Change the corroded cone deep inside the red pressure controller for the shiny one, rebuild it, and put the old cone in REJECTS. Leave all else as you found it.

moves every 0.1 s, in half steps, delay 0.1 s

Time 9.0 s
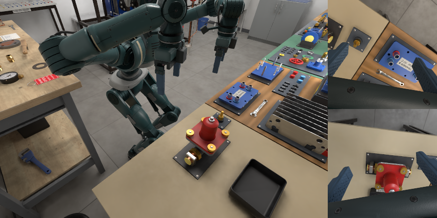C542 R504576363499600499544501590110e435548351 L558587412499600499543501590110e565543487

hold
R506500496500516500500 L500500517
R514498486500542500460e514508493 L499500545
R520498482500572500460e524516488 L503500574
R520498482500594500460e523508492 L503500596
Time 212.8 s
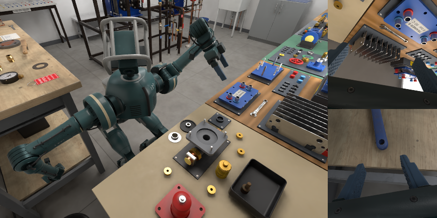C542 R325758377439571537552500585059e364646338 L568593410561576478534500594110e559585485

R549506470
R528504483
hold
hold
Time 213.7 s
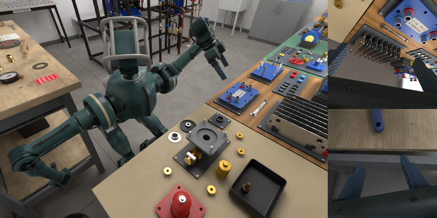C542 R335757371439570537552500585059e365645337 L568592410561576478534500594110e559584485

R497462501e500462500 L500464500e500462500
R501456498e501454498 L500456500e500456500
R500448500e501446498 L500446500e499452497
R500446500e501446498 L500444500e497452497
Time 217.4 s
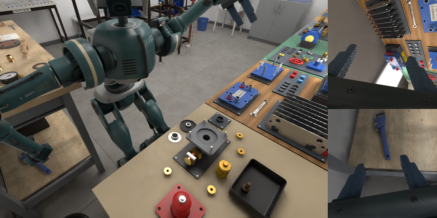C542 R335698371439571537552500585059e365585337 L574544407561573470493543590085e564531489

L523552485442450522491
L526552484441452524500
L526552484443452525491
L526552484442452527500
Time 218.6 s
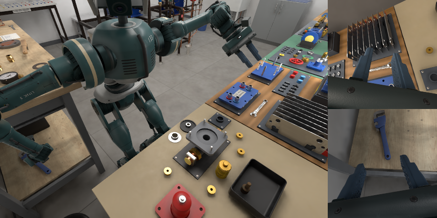C542 R335698371439571537552500585059e365585337 L590577397563560451423548459032e573553497

L524550484443462535496
L527554481452472528500e505528504
L530560479467484519500
L536570475482496508500
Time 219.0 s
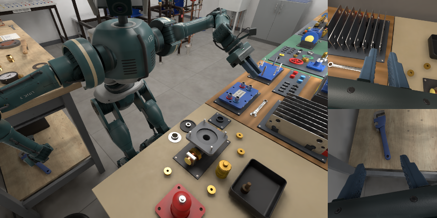C542 R335698371439571537552500585059e365585337 L596590393563553444431505427020e575562498

L539580472491502501500
L540580471495506496500
L534570473496508494500
L528554479e507514481
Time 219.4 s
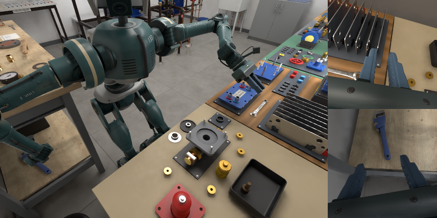C542 R335698371439570537552500585059e365585337 L603604388562550440431500428020e576567495

L520542482499504497500e507508483
L517532485496504499500e504508489
L515530489
L509518493
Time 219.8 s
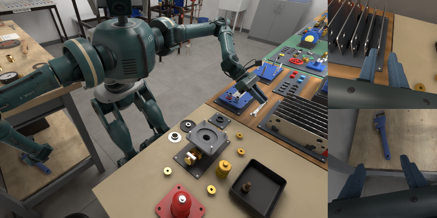C542 R335698371439570537552500585059e365585337 L608614384561548437428500430020e578570492

L503506497501500498500
hold
L499500502
L500502500503500503500
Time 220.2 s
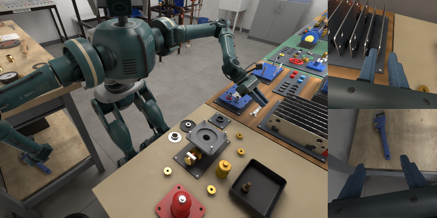C542 R335698371439571537552500585059e365585337 L609616383561547436428500431020e578571490

L508516497519500518500
L514530491536500534500
L516534487547500544500e509466433
L512534485550500548500
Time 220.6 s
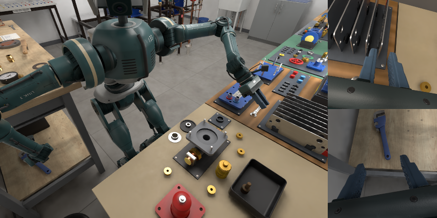C542 R335698371439571537552500585059e365585337 L611619382555562443428500431020e579567486

L509532488546500546500
L506528490543500543500
L505524493537500536500
L502518494528500528500
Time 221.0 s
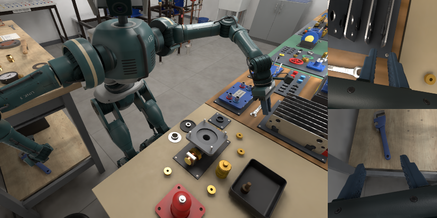C542 R335698371439571537552500585059e365585337 L613626379530590469428500430020e580563469

L504514495523500522500
L506512496523500522500
L506512496523500522500
L506512496522500521480
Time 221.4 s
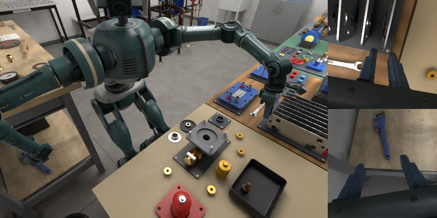C542 R335698371439571537552500585059e365585337 L614629378512598487428500431020e578565454

L503508497516500515500
hold
hold
hold
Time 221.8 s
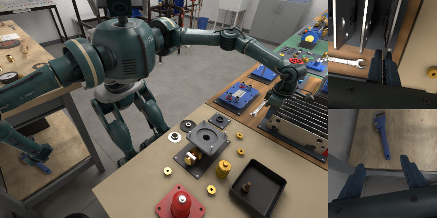C542 R335698371439570537552500585059e365585337 L615631378501600499428500431004e576568442

hold
L498496499
L498492499
L499490497
L499488497
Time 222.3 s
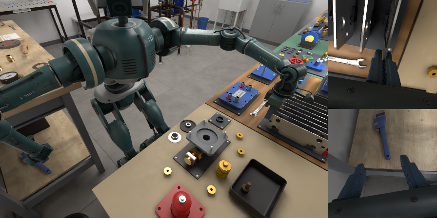C542 R335698371439570537552500585059e365585337 L615630378501600499428500431003e575568442

hold
hold
hold
L499484497
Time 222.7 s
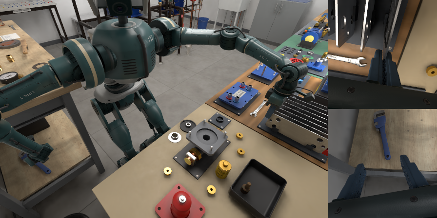C542 R335698371439570537552500585059e365585337 L615629378501600500428500431003e575567442

L499472497
L501464496
L501466496
L501466498
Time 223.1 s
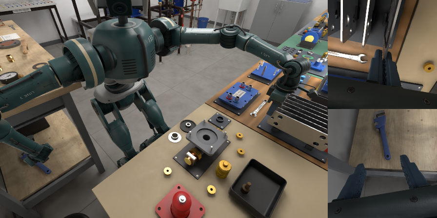C542 R335698371439570537552500585059e365585337 L615624377501600499428500431003e575565442

L501468503
L502468501
L500472500
L500484500
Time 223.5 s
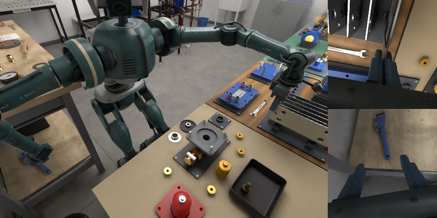C542 R335698371439571537552500585059e365585337 L615617378501600499428500431003e575562442

L500494500
hold
hold
L500512500
L500524500
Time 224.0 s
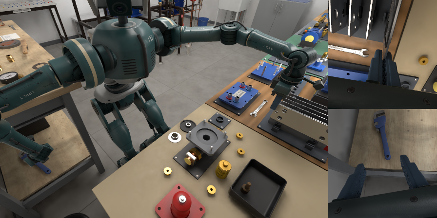C542 R335698371439571537552500585059e365585337 L615616378501600499428500431003e575561442

L502530501
L500526500
L500520500
L500514500
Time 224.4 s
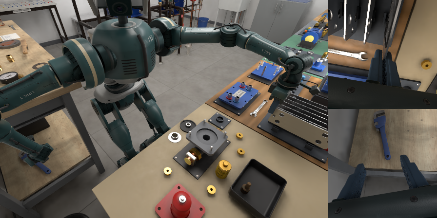C542 R335698371439571537552500585059e365585337 L615622378501600499428500431003e575564443

L500512500
L500512500
L500512500
L500512500
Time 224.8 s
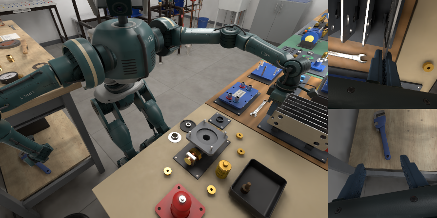C542 R335698371439571537552500585059e365585337 L615625378501600499428500431003e575565443

L500512500
L500512500
L500518500
L500522500
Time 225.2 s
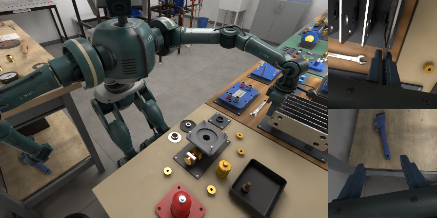C542 R335698371439571537552500585059e365585337 L615626378502600498428500431003e576566443

hold
L502522501
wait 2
L500514500
L500506500
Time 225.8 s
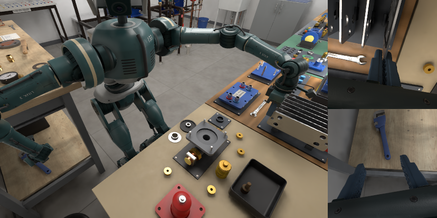C542 R335698371440571537552500585059e365585337 L615626378502600497428500431003e576566444

L500498500
L500492500
hold
hold
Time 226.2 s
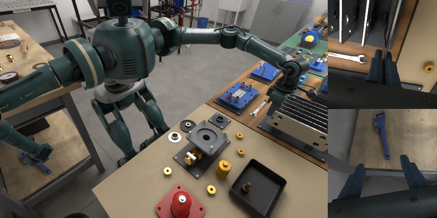C542 R335698371439571537552500585059e365585337 L615625378501600499428500431003e575566443

hold
L502500501
L504502501
hold
hold
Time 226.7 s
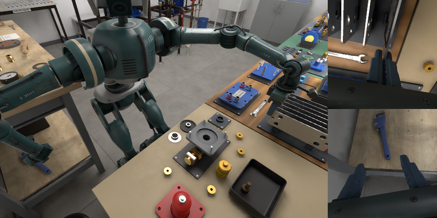C542 R335698371439570537552500585059e365585337 L615625378501600499428500431003e575566443

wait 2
L499498497
L499500497
L498502499
L500506500
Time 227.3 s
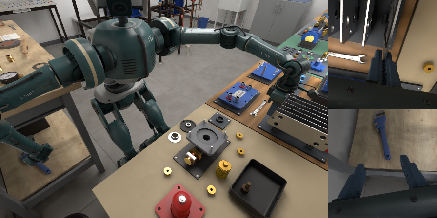C542 R335698371439571537552500585059e365585337 L615625378501600499428500431003e575566443

L502506501
L500506500
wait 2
L500502500
L499498502
L501498503
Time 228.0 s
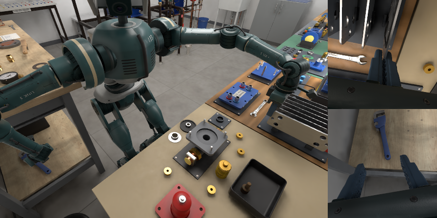C542 R335698371439571537552500585059e365585337 L615626378501600498428500431003e575566443

hold
L502502501
hold
L502504501
